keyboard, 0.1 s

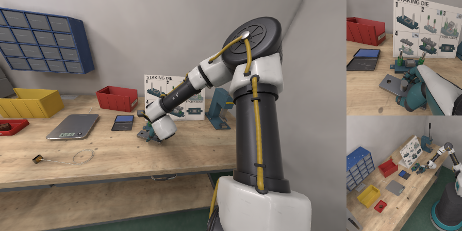R -78 422 450, -45 88 12, 26 0 97, 38, tips 16 20 124, 21 72 126, 4 72 125, -13 69 121, -27 69 109. Base. Head -48 27. Camera 456, 5 53 85, 100 -10 0

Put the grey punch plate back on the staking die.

> d2 r19 w5 q1 x15
